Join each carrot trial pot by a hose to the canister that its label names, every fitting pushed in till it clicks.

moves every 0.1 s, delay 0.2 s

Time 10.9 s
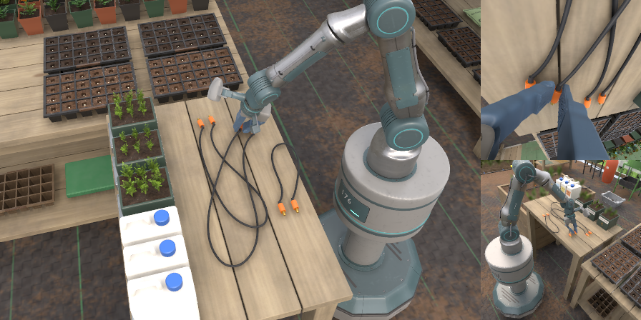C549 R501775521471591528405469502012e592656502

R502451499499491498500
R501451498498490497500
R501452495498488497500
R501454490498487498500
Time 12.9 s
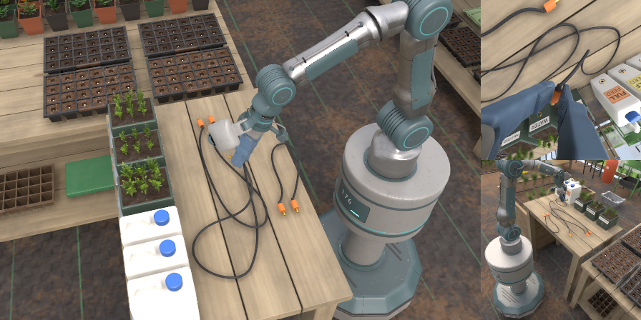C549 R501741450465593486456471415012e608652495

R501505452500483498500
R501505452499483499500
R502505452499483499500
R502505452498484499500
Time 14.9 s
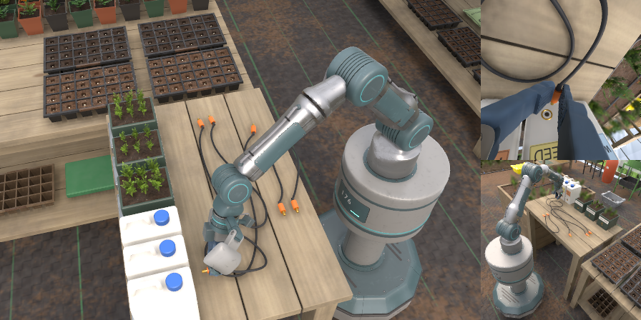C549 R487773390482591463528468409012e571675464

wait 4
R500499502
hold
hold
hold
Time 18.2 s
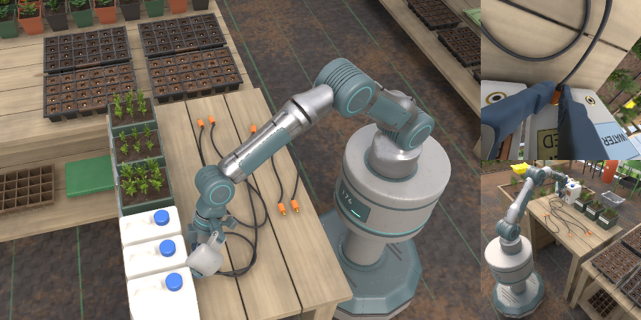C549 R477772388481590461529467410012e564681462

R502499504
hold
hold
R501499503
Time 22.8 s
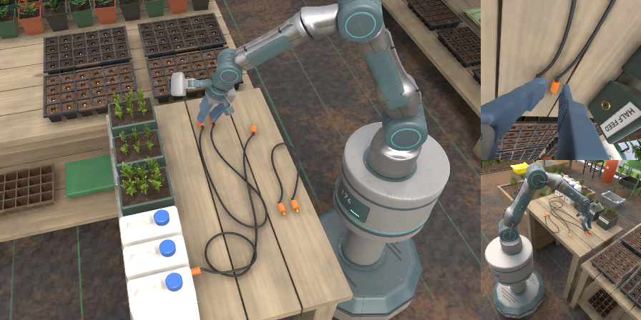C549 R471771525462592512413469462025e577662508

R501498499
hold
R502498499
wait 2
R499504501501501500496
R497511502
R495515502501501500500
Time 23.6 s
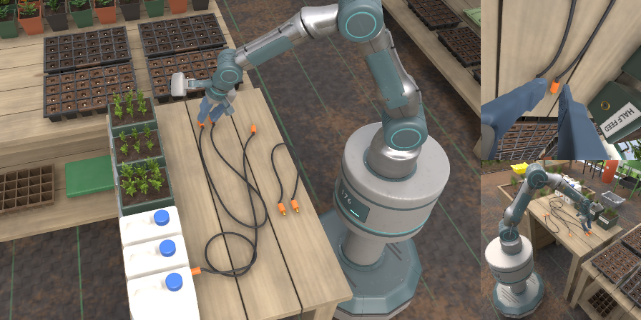C549 R472771525462592512413469462025e577663508

R496515503501501501500
R497512502
R498509502500501500496
R499506502
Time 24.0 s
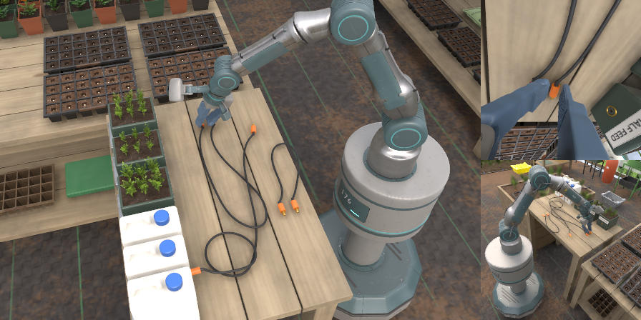C549 R469777526462592514412469463021e573665508

R500504501
hold
hold
R501500500500500500483
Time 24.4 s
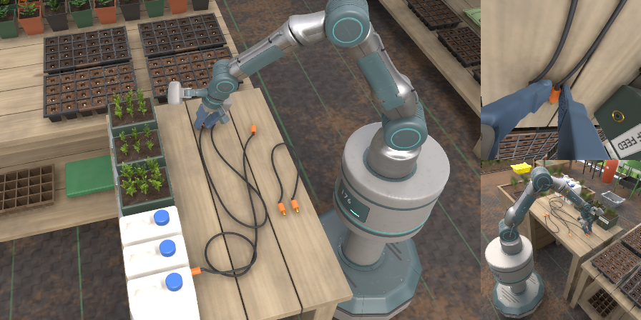C549 R468780527462592514412469464017e570666508

hold
R501500500
hold
hold
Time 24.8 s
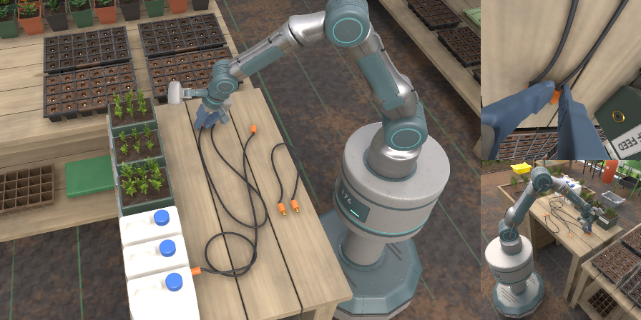C549 R468780527463592514412470464012e570667508

hold
R501496500
R501490500
R501478500500499500500
R502465499500498500500
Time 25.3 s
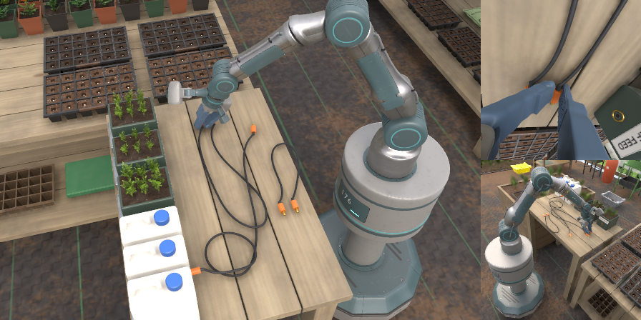C549 R468780527463592514412470464012e570667508

R502455499501496500500
R502451499501495499500
R501449499500494498500
R501449498500493498500
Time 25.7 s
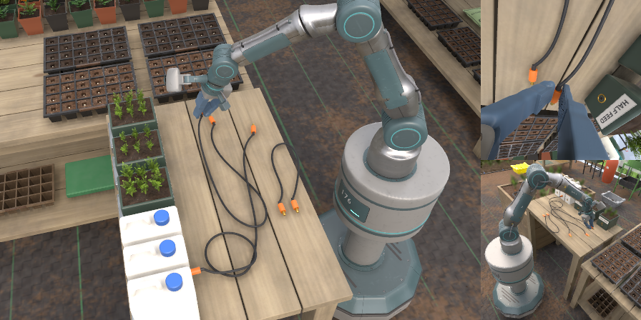C549 R468764527462592513414470460012e577663508

R502450494500492499500
R504453488500492499500
R507464474500491499500
R510477461500490499500
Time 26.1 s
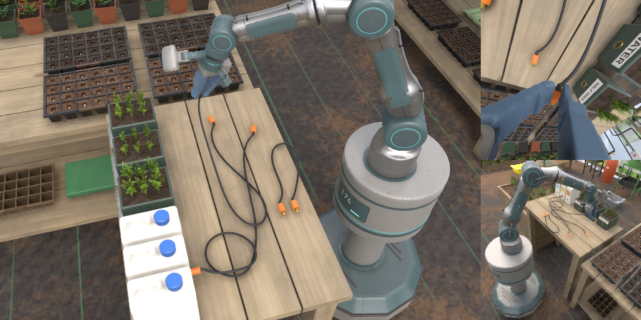C549 R469743525463592510418472450012e583659507

R512490454500490500500
R513499452499489500500
R513503451499489501500
R513504451499489501500
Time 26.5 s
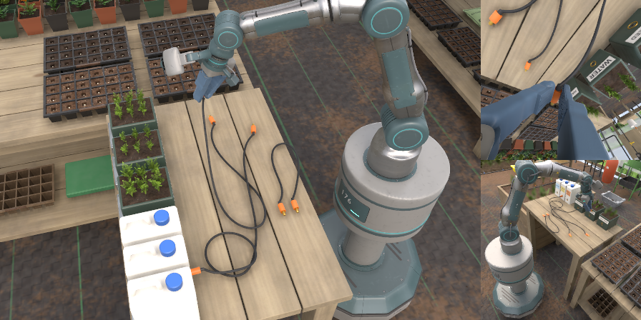C549 R473735508463593505426473439012e589657503

R513504451499488501500
R513504451499487501500
R513503451499487501500
R513503451499488501500
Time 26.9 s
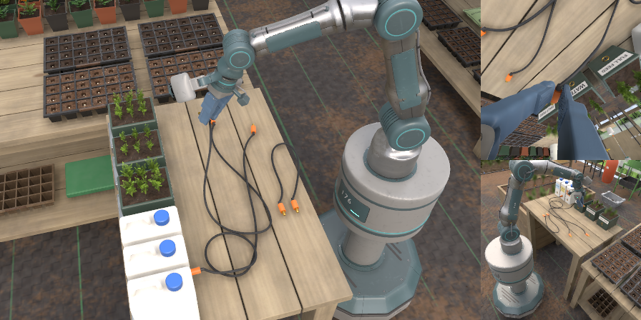C549 R478737486461592498438472426012e594655499

R513503451500488501500
R513503451500487501500
R513504451500487501500
R513504452500487500500
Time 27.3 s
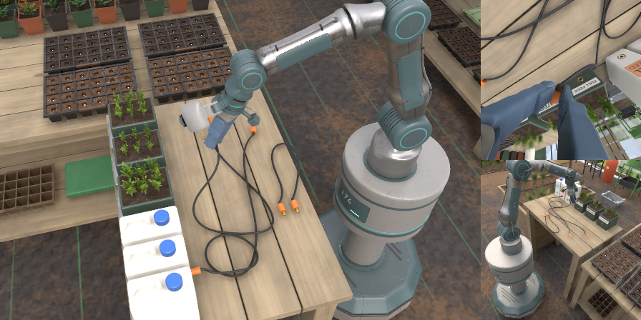C549 R483739465461592491453472416012e597654495

R514504452501487499500
R514503452501487499500
R513503451501487499500
R513503452501488498500
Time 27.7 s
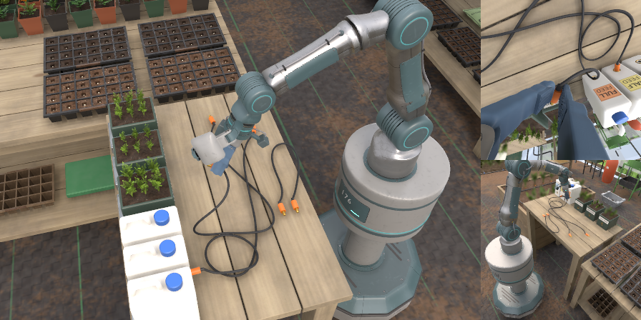C549 R489741443463592485471474408012e597655490

R513504452501488498500
R514504452501488498500
R514503452500488498500
R514503452500488498500
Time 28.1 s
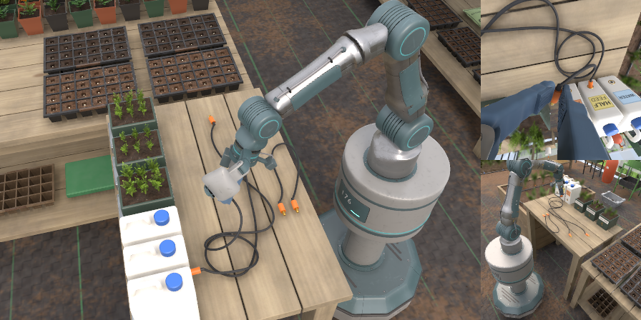C549 R494744422469593482488477404012e593657482

R513504453500489498500
R513504453500490499500
R513504453500490499500
R512505453500490499500
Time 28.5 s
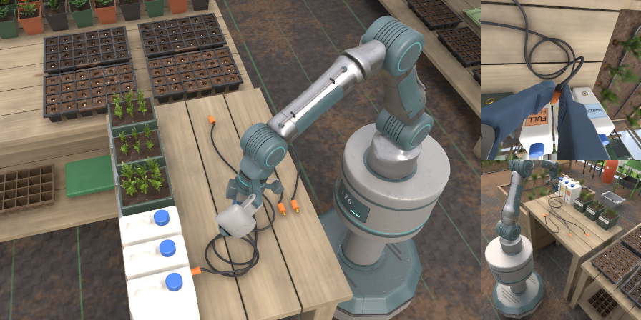C549 R500746400475594478503478402012e589661473

R509512455499491500500
R505521459499492500500
R498532471499492500500
R491540483498493501500
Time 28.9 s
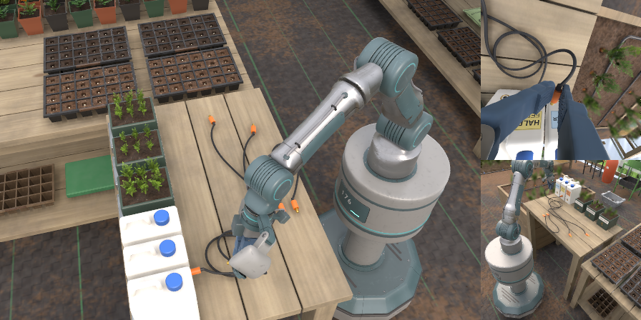C549 R504752378479595475519479404012e584669459

R487540492498494501500
R486535497499496501500
R484523498499498501500
R484511498
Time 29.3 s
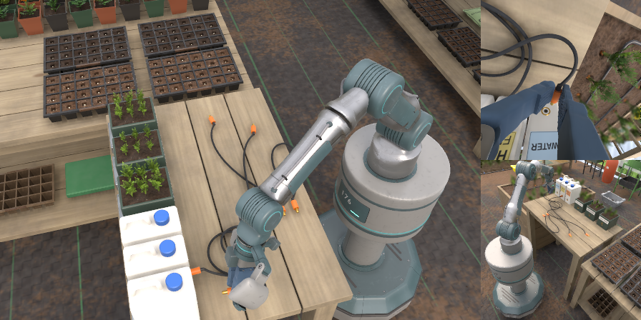C549 R500767372481594473527478406012e578675454

R487502499
R491499499500499500500
R494498499
R495499500
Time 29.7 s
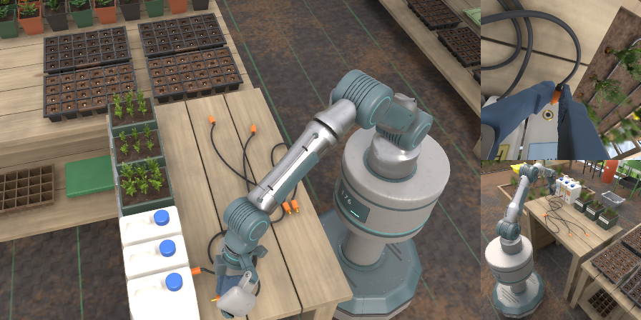C549 R493772370481594472529478407012e572682451

hold
R500498501
hold
hold
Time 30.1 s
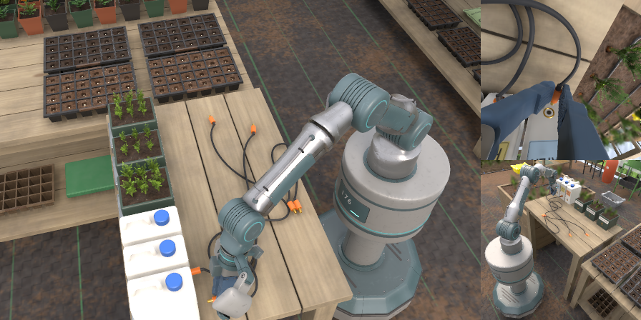C549 R492772370481594472529478407012e571683451

hold
hold
R500499502
R500499503
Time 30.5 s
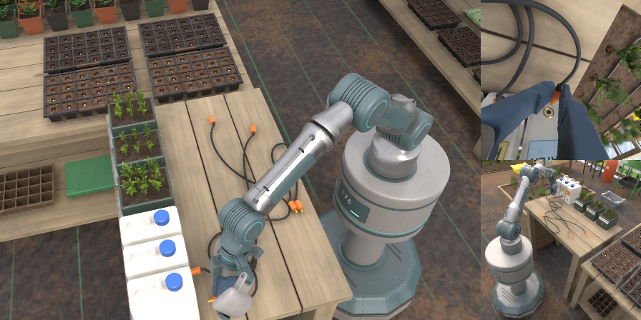C549 R492772370481594472529478407012e571683451

hold
hold
hold
hold
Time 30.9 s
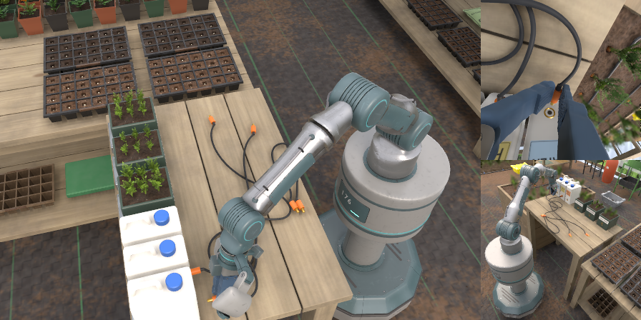C549 R492772371481594472529478407012e571683451

R496498500
R492498499
R490499498499500501500
R490498498
R492498499
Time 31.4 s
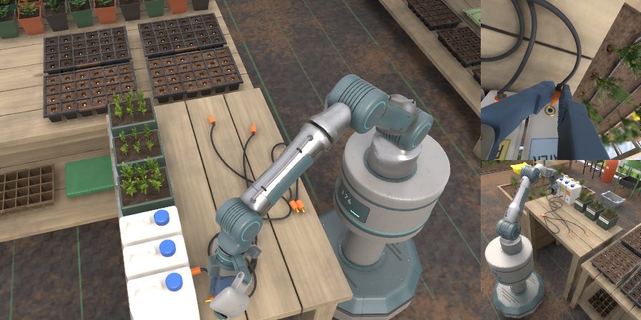C549 R490772370481594472529478407012e570684450

R493498499
R494499499
R495498499
R494498499
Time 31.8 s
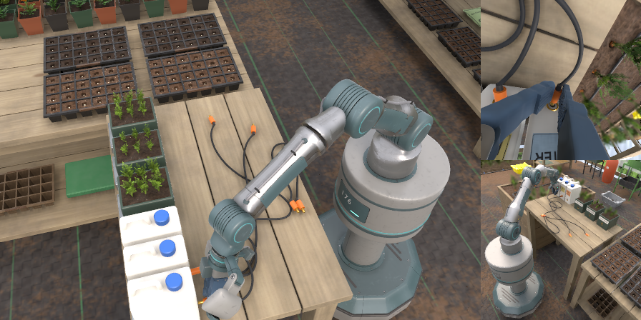C549 R486772369480594471529477407012e568687449

R492498499
R490499499
R490498500499500502500
R488498499
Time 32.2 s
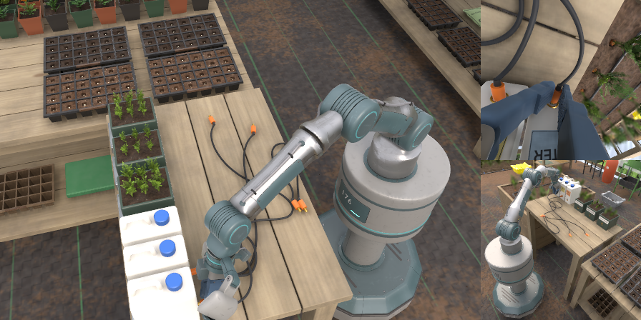C549 R484772368481594471529478407012e566690448

R486498498499500503500
R484498498499500504500
R484498498
R486498498
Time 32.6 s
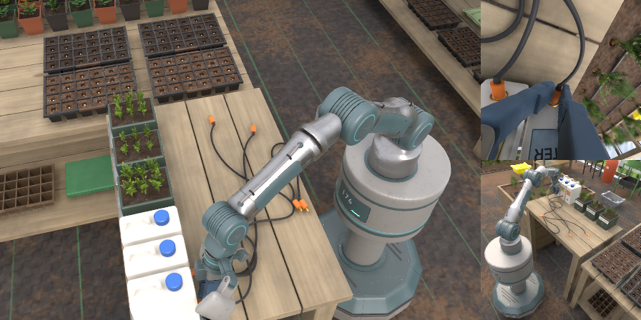C549 R483772368481594472529478407012e565691447

hold
R491498500498500503500
R495498501498500502500
R499498502499500501500
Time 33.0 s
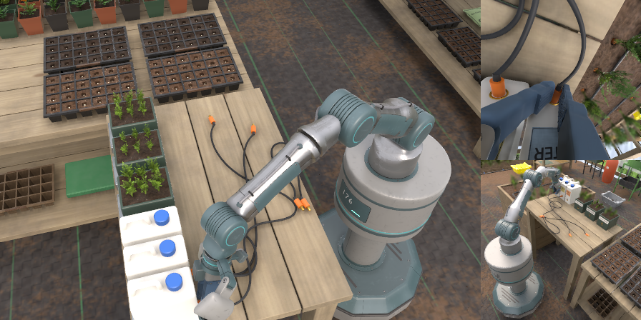C549 R483772367480594472529478407012e565692447

R501498503
R502498503
hold
hold
